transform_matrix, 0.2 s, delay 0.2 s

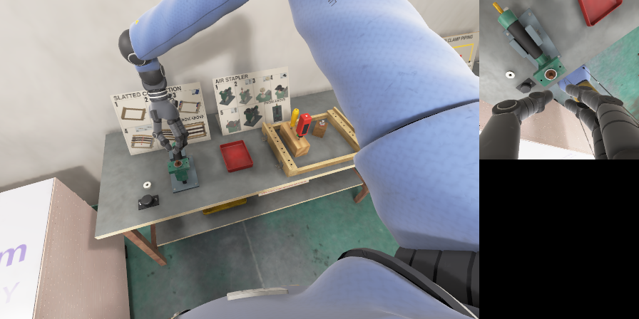R 721 59 256, -37 0 -93, -58 -78 23, 21, tips 0 -23 176, 15 20 178, -15 21 178. Base. Head -17 51. Camera 132 -25 851, 60 -18 -78, -29 -96 0
matrix: 0.724 -0.581 -0.373 0.721 -0.624 -0.781 0.005 0.059 -0.294 0.229 -0.928 0.256; gripper: 0.021; thumb: 0.000 -0.023 0.176; index: 0.015 0.020 0.178; middle: -0.015 0.021 0.178
base: 0.000 0.000 0.000
head: -0.291 0.888

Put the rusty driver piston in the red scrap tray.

matrix: 0.720 -0.578 -0.383 0.717 -0.624 -0.782 0.007 0.069 -0.303 0.233 -0.924 0.231; gripper: 0.024; thumb: 0.000 -0.024 0.176; index: 0.015 0.022 0.178; middle: -0.015 0.023 0.178
